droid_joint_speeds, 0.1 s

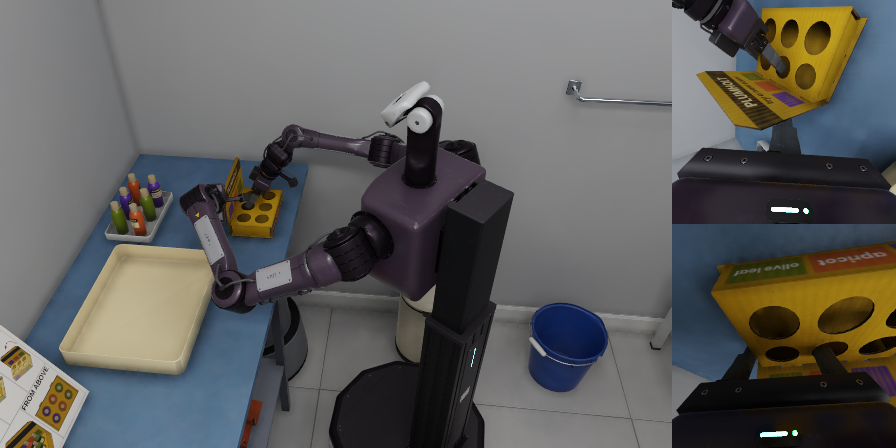R joints 66 11 -57 47 -58 -28 67, 718 -33 836, 42 29 -86, -55 83 1, 77. L joints 54 36 -40 81 -64 -18 152, 669 127 922, 50 -50 -71, -51 49 -71, 0. Torso joints 672. Base. Camera -544 962 2109, 50 -56 -66, -75 -66 -1

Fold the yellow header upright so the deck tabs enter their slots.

[0.00, 0.00, 0.00, 0.00, 0.00, 0.00, 0.00, 0.39, -0.07, 0.02, 0.01, 0.18, 0.00, -0.07, 0.10, 1.00, 0.000, 0.000, 0.000, 0.00]
